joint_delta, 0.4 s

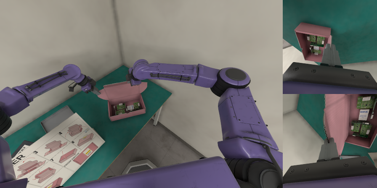R joints 97 30 81 96 -92 -64 -9, 607 -13 1067, 51 31 -80, -82 -8 -56, 2. L joints 98 40 65 71 -38 -75 -42, 615 214 981, 4 -34 -94, 99 11 0, 2. Torso joints 826. Base. Head -9 52. Camera 124 -12 1535, 61 -10 -78, -16 -99 0

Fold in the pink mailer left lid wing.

R446554471632133543692498 L486499518492495484509498 B500500500
